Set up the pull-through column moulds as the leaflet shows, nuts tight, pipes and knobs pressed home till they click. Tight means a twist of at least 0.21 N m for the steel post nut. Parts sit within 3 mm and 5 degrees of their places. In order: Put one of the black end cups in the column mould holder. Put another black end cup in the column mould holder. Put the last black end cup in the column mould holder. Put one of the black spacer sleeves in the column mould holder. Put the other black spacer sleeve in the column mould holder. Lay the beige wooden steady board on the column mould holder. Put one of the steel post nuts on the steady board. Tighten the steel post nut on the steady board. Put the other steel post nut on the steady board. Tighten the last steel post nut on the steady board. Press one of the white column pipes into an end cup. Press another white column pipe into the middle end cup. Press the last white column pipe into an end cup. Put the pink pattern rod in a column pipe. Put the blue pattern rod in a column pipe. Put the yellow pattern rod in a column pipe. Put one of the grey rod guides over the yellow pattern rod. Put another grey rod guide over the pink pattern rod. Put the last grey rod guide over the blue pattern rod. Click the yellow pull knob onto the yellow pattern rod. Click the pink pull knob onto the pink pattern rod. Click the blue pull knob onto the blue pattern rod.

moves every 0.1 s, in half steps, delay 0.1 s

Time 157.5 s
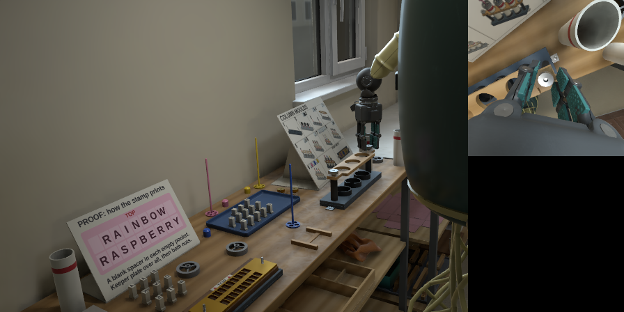C515 R617602634499600501598500518034e684453582

R499500498500500500478
hold
hold
hold
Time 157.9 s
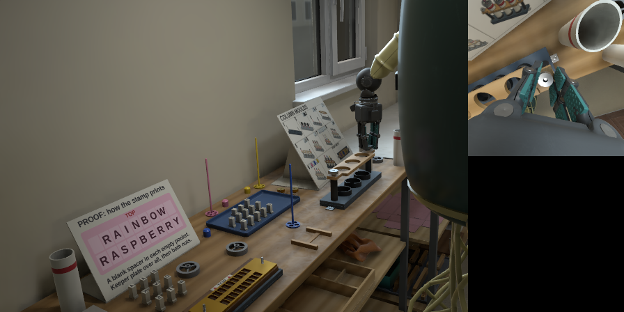C515 R617602634500600500598500519025e684453582

R499500498502516500500
R499500498501556502500
R497500497500592502500e491522512
R497500497500604502500
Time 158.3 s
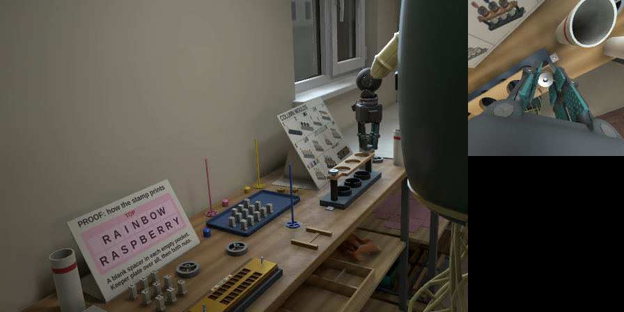C515 R617602634500600501600500501025e684453582

R495500497499604504500e488520514
R497500497501606504500
R495500497501606504500e486516513
R494500499501606502500
